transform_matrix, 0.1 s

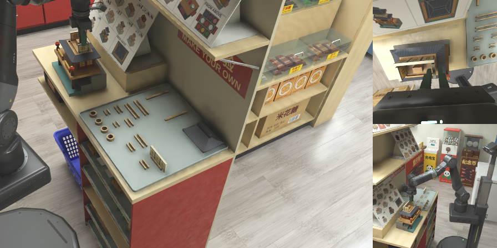R 554 213 219, 0 0 -100, -28 -96 0, 16. Base. Camera -240 -1009 1179, 57 44 -69, 70 -70 12
matrix: 0.960 -0.279 -0.001 0.554 -0.279 -0.960 0.002 0.213 -0.001 -0.002 -1.000 0.219; gripper: 0.016
base: 0.000 0.000 0.000

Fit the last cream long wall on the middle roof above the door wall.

matrix: 0.923 -0.385 -0.002 0.549 -0.385 -0.923 0.001 0.180 -0.002 0.000 -1.000 0.229; gripper: 0.032
